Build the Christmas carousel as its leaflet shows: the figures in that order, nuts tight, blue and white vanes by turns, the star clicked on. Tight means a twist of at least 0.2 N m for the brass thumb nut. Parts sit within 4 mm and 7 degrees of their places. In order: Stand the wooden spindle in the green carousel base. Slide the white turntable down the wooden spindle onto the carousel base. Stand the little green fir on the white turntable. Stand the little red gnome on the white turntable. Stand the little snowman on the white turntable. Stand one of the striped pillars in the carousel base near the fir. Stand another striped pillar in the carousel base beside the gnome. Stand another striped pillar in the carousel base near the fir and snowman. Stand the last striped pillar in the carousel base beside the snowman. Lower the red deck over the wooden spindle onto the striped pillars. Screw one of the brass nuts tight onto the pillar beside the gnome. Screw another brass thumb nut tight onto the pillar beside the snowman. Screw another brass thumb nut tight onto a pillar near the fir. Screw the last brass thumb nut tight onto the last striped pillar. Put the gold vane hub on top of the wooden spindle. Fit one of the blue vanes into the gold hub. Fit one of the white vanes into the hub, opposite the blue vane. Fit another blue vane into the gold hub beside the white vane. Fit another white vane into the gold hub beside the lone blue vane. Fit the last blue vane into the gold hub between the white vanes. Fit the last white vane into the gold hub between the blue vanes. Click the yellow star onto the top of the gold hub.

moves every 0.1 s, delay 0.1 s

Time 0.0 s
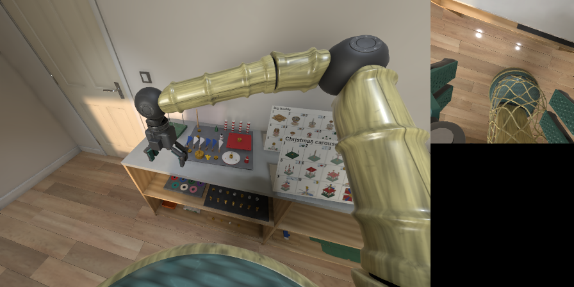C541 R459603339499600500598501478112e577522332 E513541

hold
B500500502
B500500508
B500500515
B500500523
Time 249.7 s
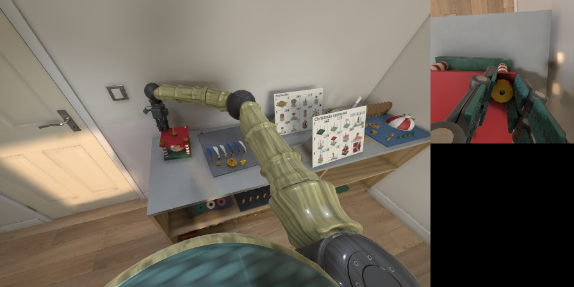C542 R421635430499600499512501599031e529570376 E479542

R500500499500502500500
hold
R500500500500490500500
R500500500500476500500
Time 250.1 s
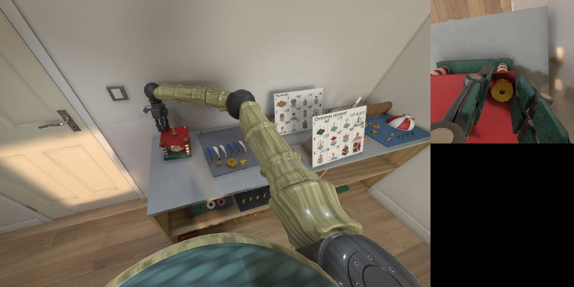C542 R421635430499600499514501599034e529569376 E479542

R500500500500464500500
R500500500500455500500
R500500500500450501500e501505501
R500499499500449501500
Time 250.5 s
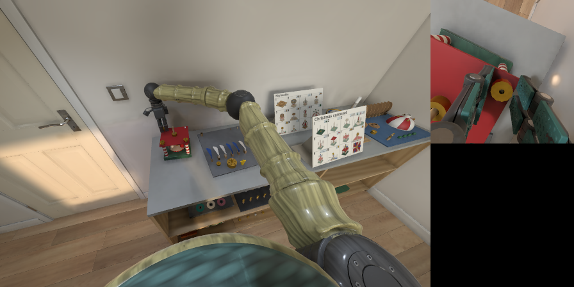C542 R421635430499600499448500585034e529571376 E479542

R500500499501449500500
R500500499501450500500
R500500499500449500500
R500500500500449501500e501505501
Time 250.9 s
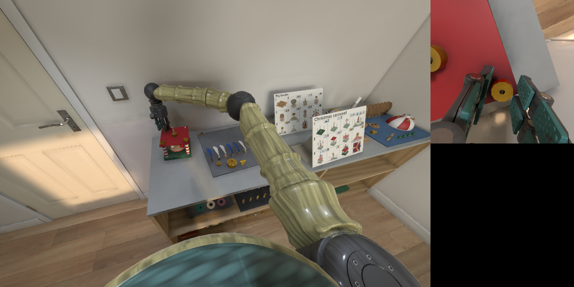C542 R421635430499600500406499534034e529571376 E479542

R500500500500449501500
R500499500500449500500
R499499499500449500500
R499499499500449501500
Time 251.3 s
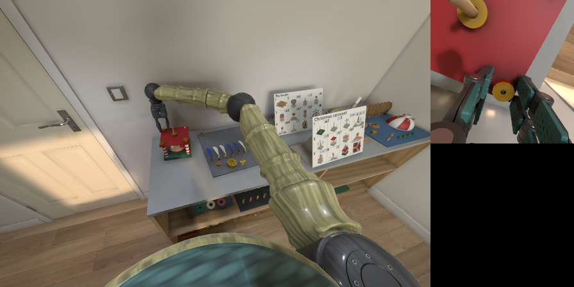C542 R421635430499600500409499458034e530573376 E479542

R500500500500449501500e503506500
R500500500501449501500
R500500500501449500500
R500499500500450500500
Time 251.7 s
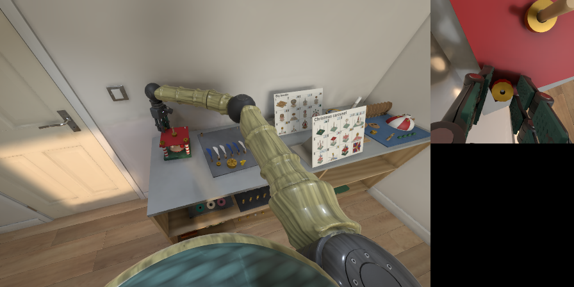C542 R421635430498600500465499406034e530574376 E479542

R499499499500450500500
R500500499500449500500
R500500500500449501500
R500500500500449501500
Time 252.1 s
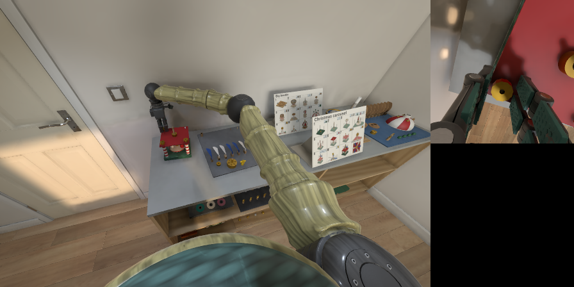C542 R421635430498600499540500408034e530574376 E479542

R500500500500449500500e500504499
R500500500501449500500
R500499500500449500500
R500498500500449500500
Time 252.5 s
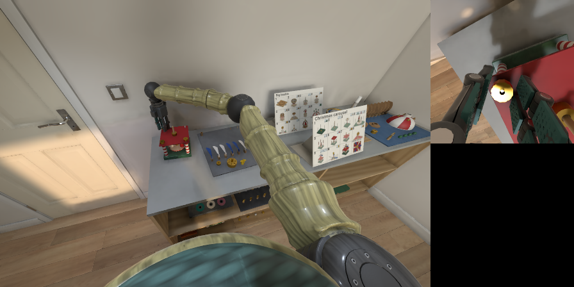C542 R422634430498600499593501463034e530574376 E479542

R499500499500449501500
R500500499500449501500
R500500500501449500500
R500499500501453500500
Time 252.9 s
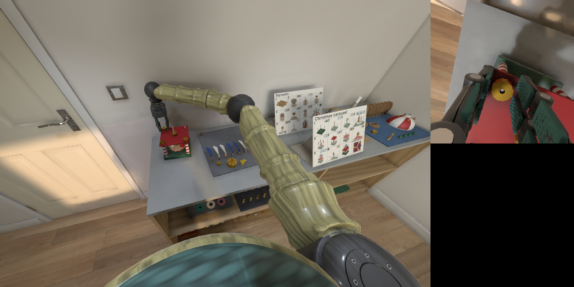C542 R422634430499600499592502539034e530574376 E479542

R499499499500461500500e499505500
R500500500500472500500
R500501500500487500500
R500500500500497500500
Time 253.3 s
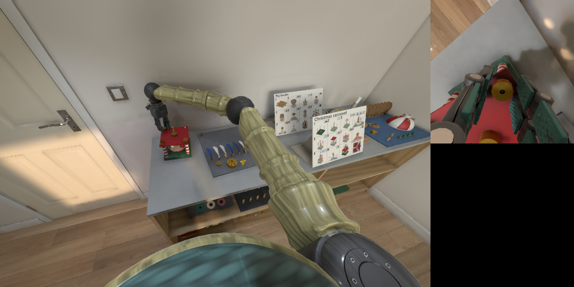C542 R421635430499600499561501579034e529576376 E479542

hold
R500499500500500500466
hold
hold
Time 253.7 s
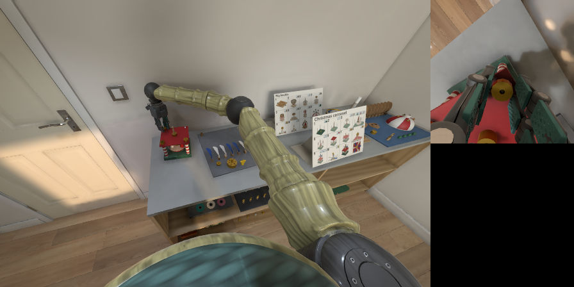C542 R421634430499600499560501580024e529576376 E479542

hold
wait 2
R500499500500514500500
R500499500500529500500
R500499500500540500500
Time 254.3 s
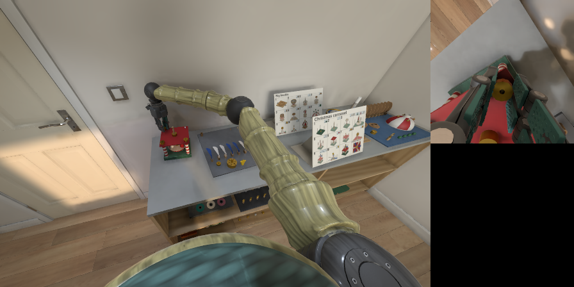C542 R421634430499600499571502570023e529576376 E479542

R500500500500547500500
R500500500500550499500
R500500500500551499500
R500500500500551499500
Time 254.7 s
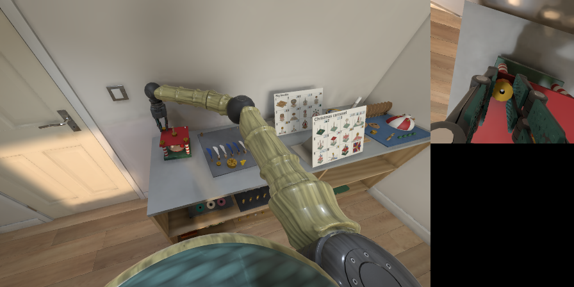C542 R421634430498600499599502517023e530575376 E479542

R500500500499551499500
R500500500499551499500e498501500
R500500500500551499500
R500500500500551499500
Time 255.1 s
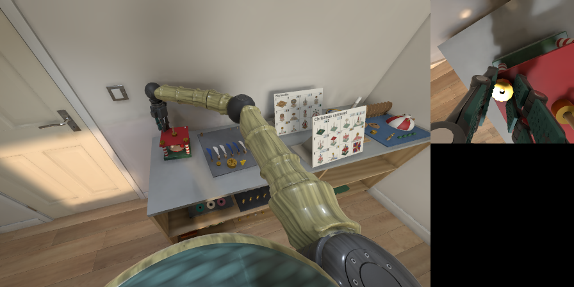C542 R421635430498600499582501442023e530575376 E479542

R500500500499551499500
R500500500499551499500
R500500500499551499500e498502500
R500500500499551499500
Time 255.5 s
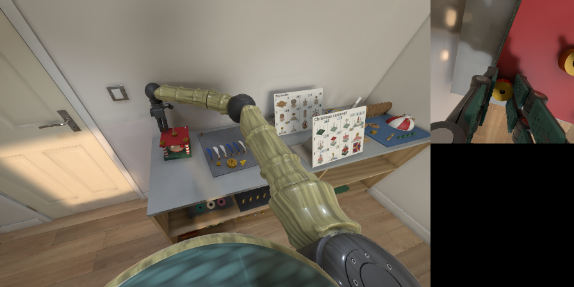C542 R421635430498600499518500402023e530574376 E479542

R500500500500551500500
R500500500500551500500
R500500500499551499500
R500500500499551499500
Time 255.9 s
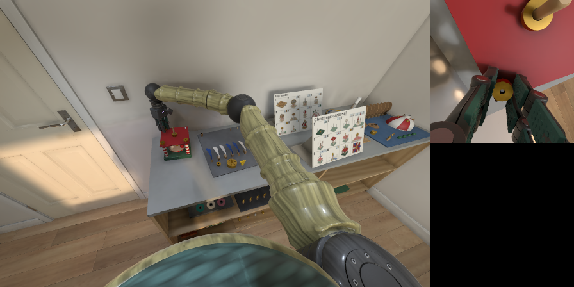C542 R421635430498600500444499417023e530574376 E479542

R500500500500551499500
R500500500500550499500
R500500500500551499500e498501500
R500500500500551499500
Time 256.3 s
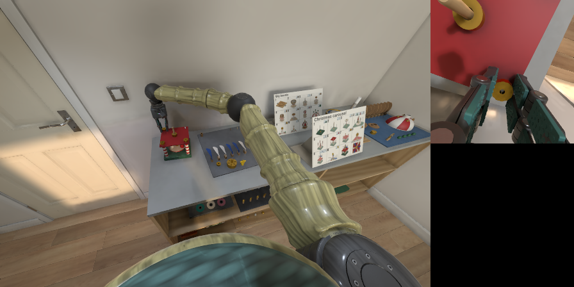C542 R421635430498600500402498480023e530573376 E479542

R500500500500551499500
R500500500500551499500
R500500500499551499500
R500500500499551499500
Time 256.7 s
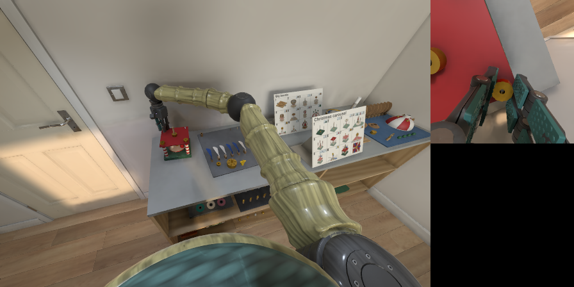C542 R421635430498600500416498554023e530572376 E479542

R500500500499551499500
R500500500499551499500
R500500500499545499500e496501500
R500500500499537499511
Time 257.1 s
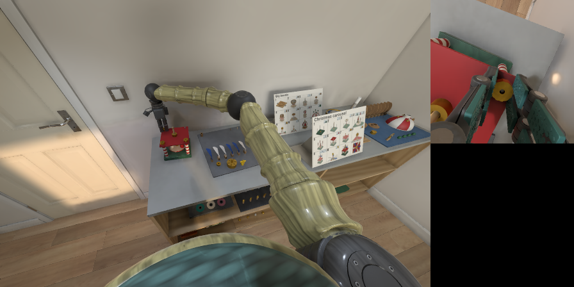C542 R421635430498600500487500599023e529571376 E479542

R500500500499524499500
hold
hold
R500500500500500500500
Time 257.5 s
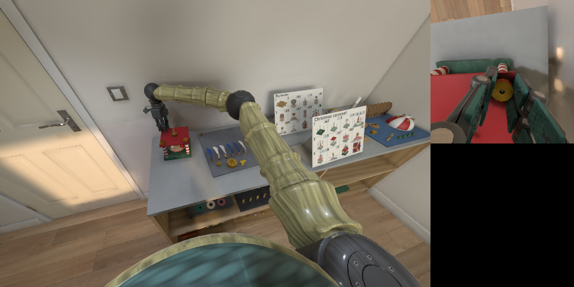C542 R421635430499600500515501599023e529570376 E479542

hold
hold
R500499499499491500500
R500499500500478500500
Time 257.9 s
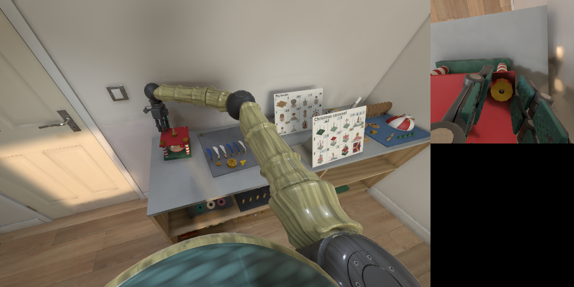C542 R421635430499600500515500599034e529570376 E479542

R500500500500465500500
R500500500500455501500
R500500499500450501500
R500500500500449500500
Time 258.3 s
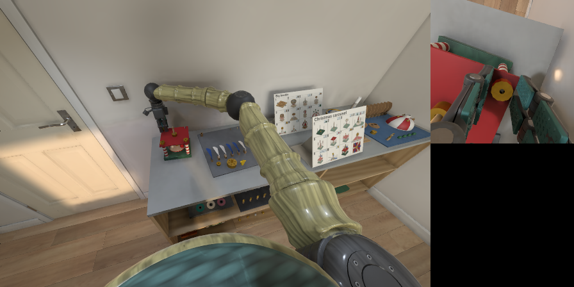C542 R421635430499600499467500594034e529571376 E479542

R500500500501449500500e499505501
R499500499501449501500
R500500500500449501500
R500499500500449500500
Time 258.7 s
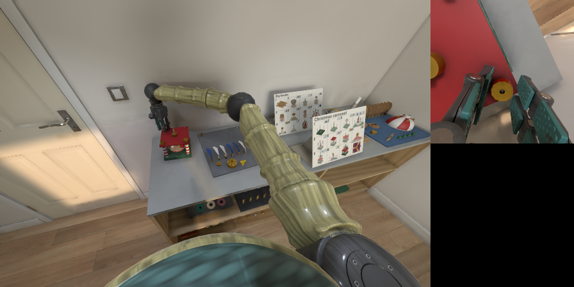C542 R422635430499600500410499544034e530572376 E479542

R499499499500449500500
R499499499500449501500
R500500500500449501500
R501500500501449501500e502505501
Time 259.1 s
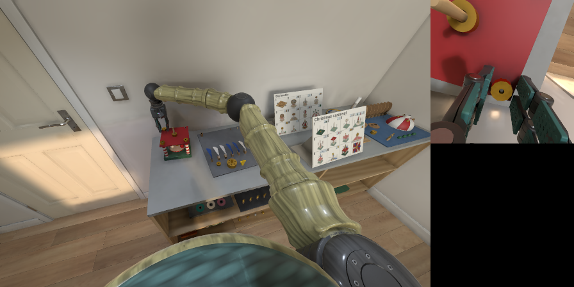C542 R421635430498600499405498468034e530573376 E479542

R500500500501449500500
R500500500500449500500
R499499499500449500500
R500500499500449501500
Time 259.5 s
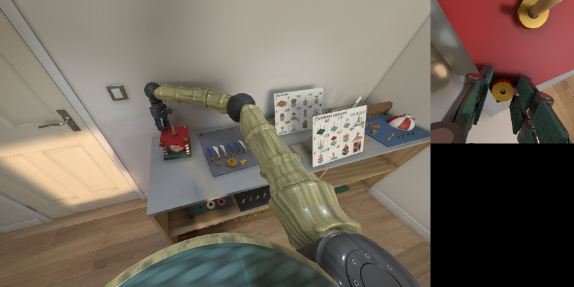C542 R421634430498600499455499411034e530573376 E479542

R500500500500449501500
R500500500500449500500
R499500499501449500500
R499499499500449501500e501505500
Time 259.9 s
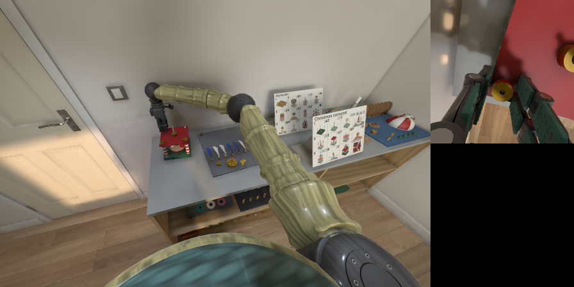C542 R421634430498600499531500405034e529573376 E479542

R501499500500455501500
R501501500500464500500
R500500500500478500500
R499499499500491500500
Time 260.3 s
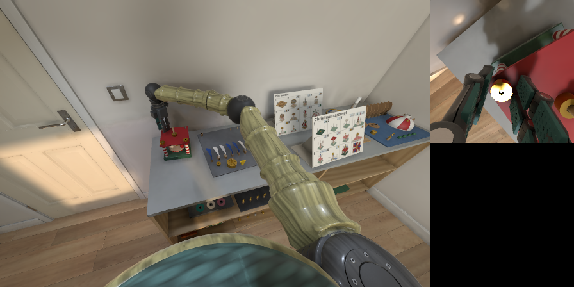C542 R422635430498600499583501445034e530575376 E479542

hold
R500500500500500500466
hold
hold
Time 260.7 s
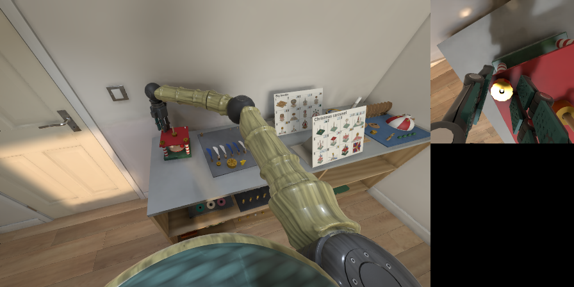C542 R421635430498600499588501452031e530575376 E479542

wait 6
R500500499
hold
hold
R500500499500513500500
R500500499500528499500
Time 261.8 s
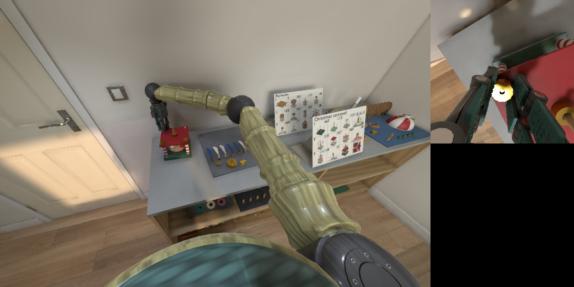C542 R421635430498600499586501450024e530575376 E479542

R500500499500539499500
R500500499500545499500
R500500499500548499500
R500500499499549500500e499502501
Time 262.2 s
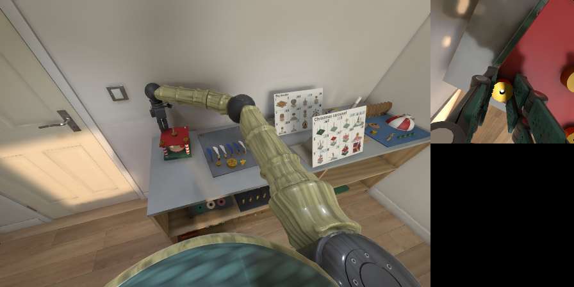C542 R421635430498600500542500409024e530574376 E479542

R500500499499549500500
R500500499499549500500
R500500500499550500500
R500500500499550499500
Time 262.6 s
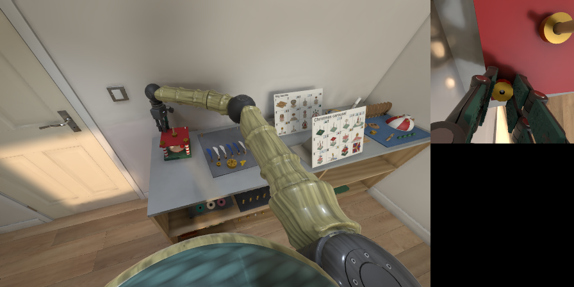C542 R421636430498600500468499405024e530575376 E479542

R500500500499549499500
R500500500500550500500e501500500
R500500500500552500500
R500500500500552499500
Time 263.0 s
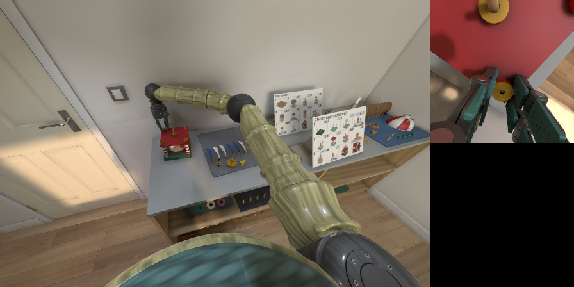C542 R421635430498600500412498453024e530573376 E479542

R500500500500551499500
R500500500500552499500
R500500500499552499500e499499499
R500500500499552499500
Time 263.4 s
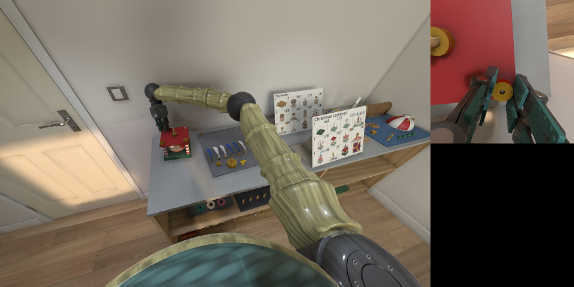C542 R421635430498600500404498529024e530572376 E479542

R500500500500553499500
R500499499500553500500e502499500
R500499499500548500500
R500499499500540500500
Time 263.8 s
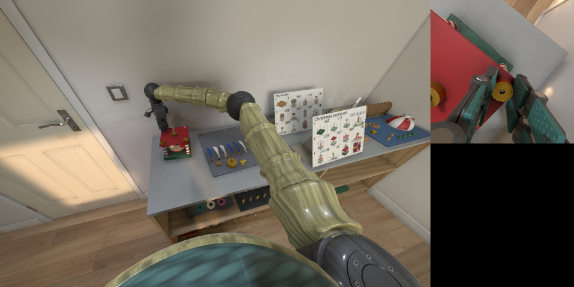C542 R421635430499600500451500587024e529571376 E479542

R501499500500527500500
hold
R500500500499503500500
hold
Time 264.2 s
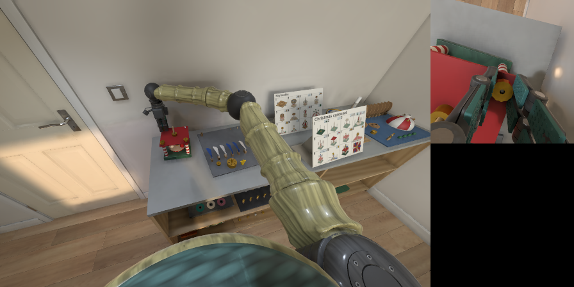C542 R422635430499600500480500598024e530570376 E479542

R500500499500500500512
hold
hold
R500499500
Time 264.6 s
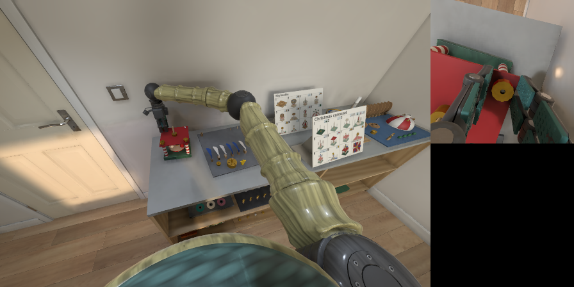C542 R421635430498600500480500598036e530570376 E479542

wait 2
R499499500
R500489499
R501473499500499499500
R507460496500496499500
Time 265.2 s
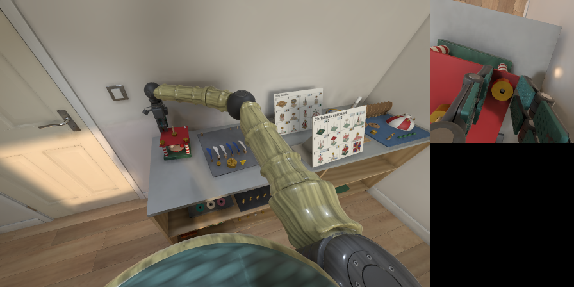C542 R421633430499600499480500598036e530569376 E479542

R513454492500492500504
R524459487500487500500e532482502
R534469482500481500500
R542484478499476500500
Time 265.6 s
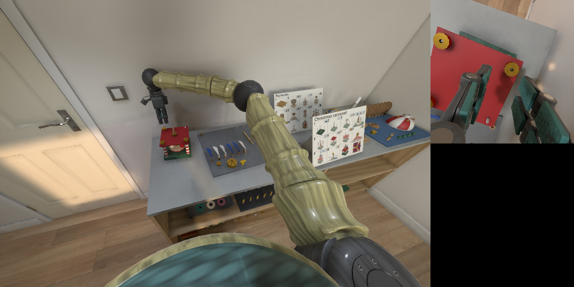C542 R427615426499600500469500595040e537560376 E479542

R546496476499473500500
R546506475499473499500
R545512475499474499500
R545515475499474500500e550512497
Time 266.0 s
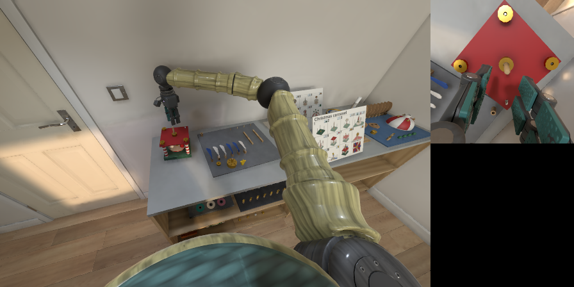C542 R446612416499600501436499576040e560558377 E479542

R545515475499473500500
R546516475499473499500
R545516475499474499500
R545516475499474499500
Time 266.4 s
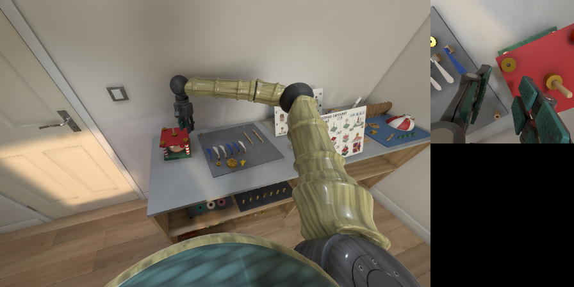C542 R466619405499600501411499545040e583563374 E479542

R545516475499474499500e547514486
R544518476499474500500
R544521477499474500500
R541524477499476499500
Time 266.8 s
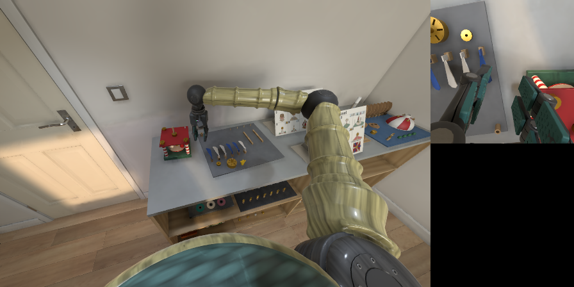C542 R486626395499600501400499507040e603567368 E479542

R537527478499479499500
R531531482499482499500
R525534486499485499500e524515487
R518534490499489500500e515517491
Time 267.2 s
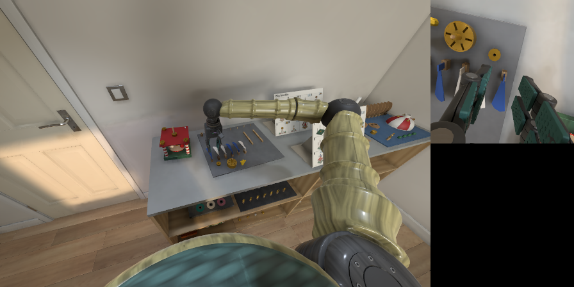C542 R502638386499600501403500475040e619572361 E479542

R510531494499494500500e509515495
R505524497500497500500
R502519498
R500509499
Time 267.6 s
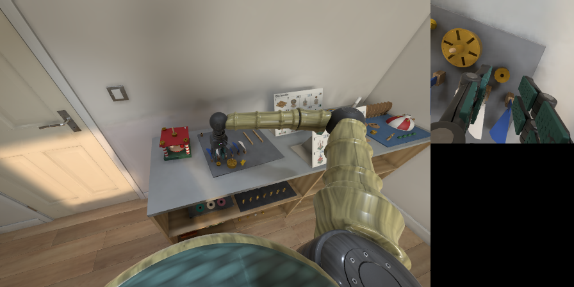C542 R508652383500600500407500464040e624578358 E479542

hold
hold
hold
hold
R500509500
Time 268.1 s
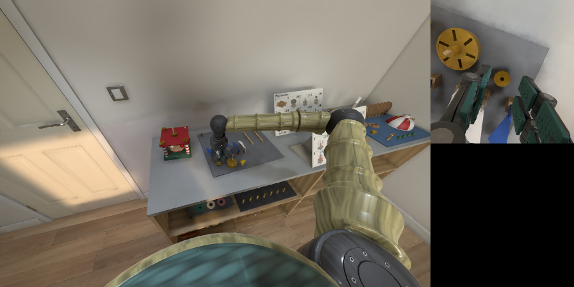C542 R508654383500600500407500464040e624579358 E479542

R500517499500500499500
R499520499
R499518500
R500514500
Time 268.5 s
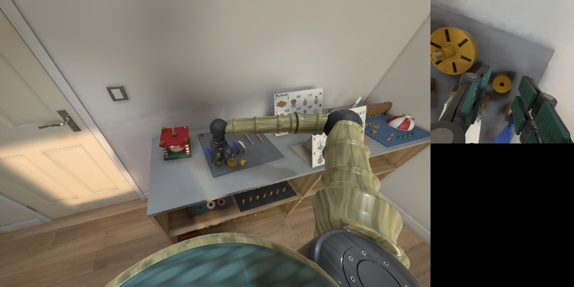C542 R508660383500600500407500464040e623581358 E479542

R500510500
R500505499
R500501499500500500460
hold
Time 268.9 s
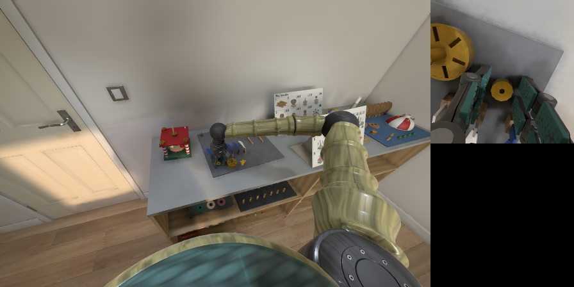C542 R508665383500600500407501464040e623583359 E479542

hold
hold
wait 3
R499499500
R499496500
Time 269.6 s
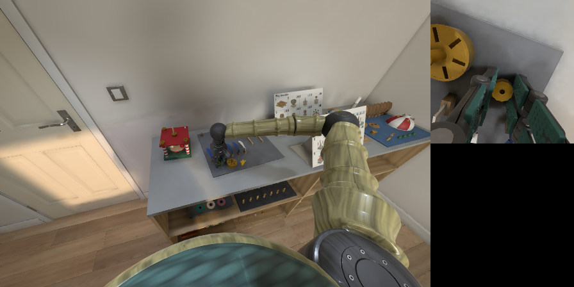C542 R508665383500600500407500464023e623583359 E479542

R498483501500498500500e503496499
R497468503500494500500e500491500
R492458508500485500500e496485504
R486455513499476500500e488481507
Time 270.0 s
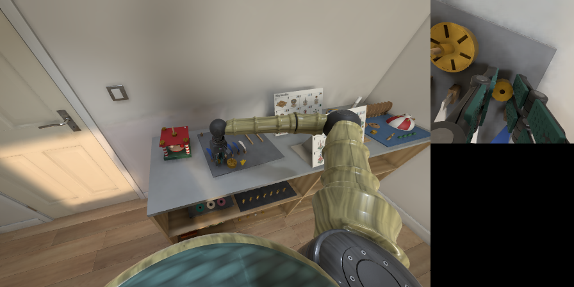C542 R507657384500600500408500460023e623580358 E479542

R481463517499469499500e481484511
R479473519500465500500e478490512
R479482520500463500500e480492511
R479488520500463500500e479495511
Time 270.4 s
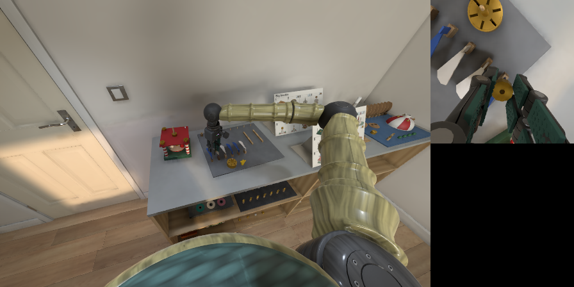C542 R500642391500600500435500424023e616574362 E479542

R479491520500462500500
R479491520500462500500
R479492519500463501500
R479492519500463501500e478499509
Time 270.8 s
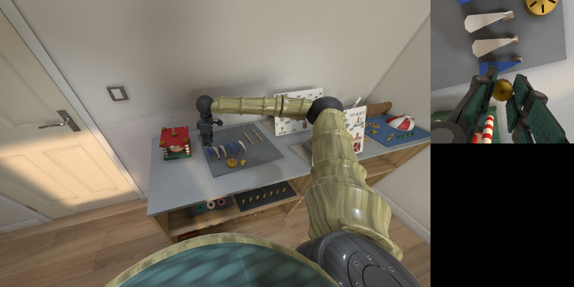C542 R491637399501600500487500401023e606572367 E479542

R479492520500463500500e477500509
R479492520500462500500e478499508
R479492520501462501500e476497508
R480491519501463501500e478498507
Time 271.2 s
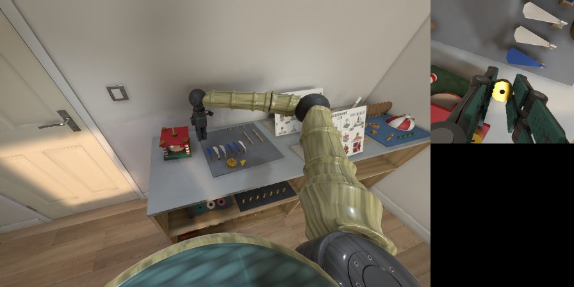C542 R482633408500600499542499409023e596571371 E479542

R480491519500463500500e476498507
R479493520500463500500e474498507
R478492520500462500500e475499506
R479491519501462500500
